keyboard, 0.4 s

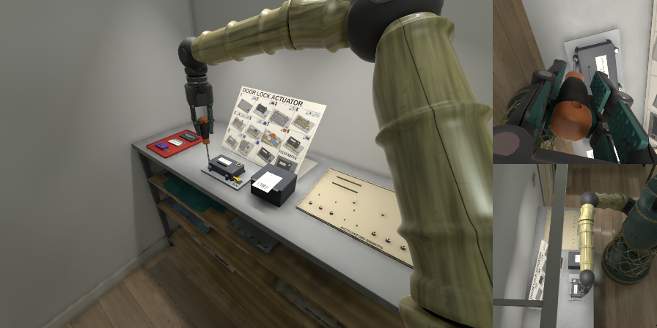R -151 293 675, 1 100 0, 94 -1 35, 31. Base. Camera 491, 0 55 83, 100 0 0

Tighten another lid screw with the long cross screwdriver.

> d5 w2 i1 e50 x30
